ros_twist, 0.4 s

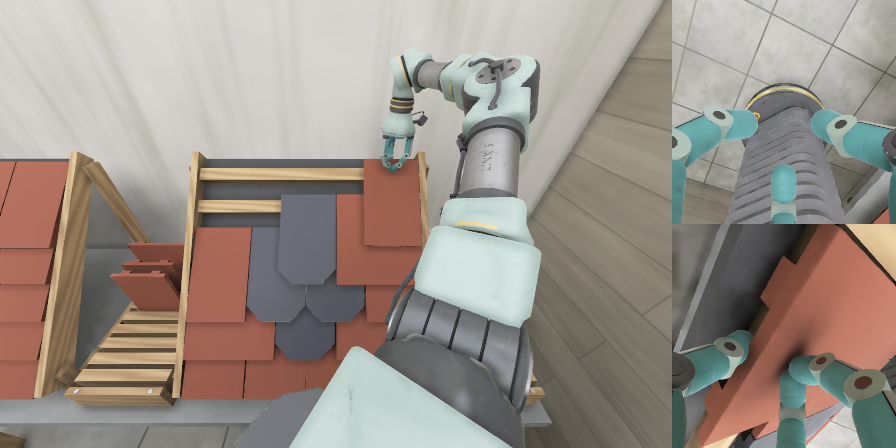R 313 -722 1248, 1 0 -100, -56 83 0, 19, tips 0 -29 150, 4 11 146, -5 10 146. L 290 521 1167, 0 0 -100, 100 0 0, 40, tips 0 28 147, 24 -14 147, -24 -14 147. Base. Head -56 38. Camera 71 -71 1548, 44 -65 -62, -82 -57 0

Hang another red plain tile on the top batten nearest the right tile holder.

right_twist: {linear: {x: 0.001, y: 0.000, z: -0.004}, angular: {x: 0.02, y: 0.00, z: 0.00}}
right_gripper: {position: 0.004}
right_thumb: {thumb_x: 0.000, thumb_y: -0.041, thumb_z: 0.026}
right_index: {index_x: 0.050, index_y: 0.032, index_z: 0.045}
right_middle: {middle_x: -0.049, middle_y: 0.029, middle_z: 0.044}
left_twist: {linear: {x: 0.000, y: 0.000, z: 0.000}, angular: {x: 0.00, y: 0.00, z: 0.00}}
left_gripper: {position: 0.041}
left_thumb: {thumb_x: 0.000, thumb_y: 0.000, thumb_z: 0.000}
left_index: {index_x: 0.000, index_y: 0.000, index_z: 0.000}
left_middle: {middle_x: 0.000, middle_y: 0.000, middle_z: 0.000}
cmd_vel: {linear: {x: 0.000, y: 0.000}, angular: {z: 0.000}}
head: {pan: 0.00, tilt: 0.00}
